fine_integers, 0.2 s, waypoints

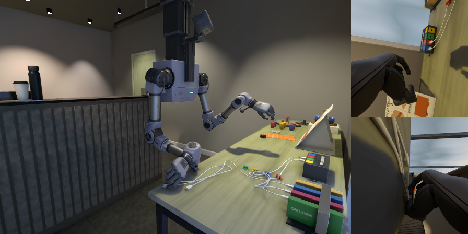R 310 -433 825, -44 -68 -59, 72 -66 22, 1, tips 15 34 108, 22 56 109, 5 44 70, -11 40 62, -27 38 57. L 514 349 1030, 47 50 -73, -84 51 -18, 15, tips 15 -26 108, 23 -67 109, 5 -44 74, -11 -40 66, -27 -38 60. Base. Camera 805 -929 1239, -65 74 -16, 75 66 0
30996,-43326,82501,22525,8473,-9817,132,1516,3373,10768,2172,5635,10893,500,4375,7017,-1139,4022,6244,-2712,3772,5664,51368,34932,102972,-12477,20522,2629,1485,1530,-2558,10850,2274,-6721,10940,500,-4366,7380,-1129,-3986,6592,-2706,-3772,5958,0,0,0

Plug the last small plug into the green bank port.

30986,-43225,82201,22525,8478,-9821,24,1616,4073,10468,2072,4935,10493,500,4375,6717,-1139,4021,5944,-2711,3775,5542,51354,34952,102973,-12476,20523,2631,1486,1520,-2559,10781,2256,-6728,10936,500,-4395,7380,-1139,-3984,6602,-2708,-3771,5967,5,0,-1
